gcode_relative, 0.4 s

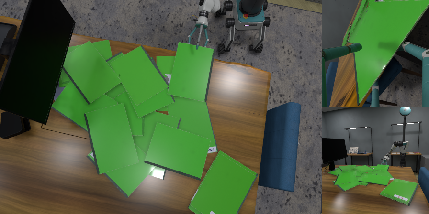R 585 -562 20, 93 -23 -29, -29 7 -96, 65, tips 0 -39 199, 33 19 200, -34 20 200. Base. Camera 1323 -822 1418, -25 1 -97, 3 100 1

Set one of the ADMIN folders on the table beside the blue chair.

G91 G1 X0.0 Y0.0 Z0.0 A0.0 B0.0 C0.0 S48.2
M100 (thumb) 0.0 28.5 -5.4
